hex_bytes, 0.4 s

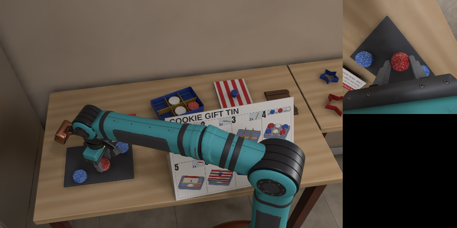R -273 1025 655, 0 100 0, -35 0 -94, 47. Base. Camera 1088, -3 76 65, 100 3 0

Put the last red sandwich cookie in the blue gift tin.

92C2E07ED8008008009A4800800800
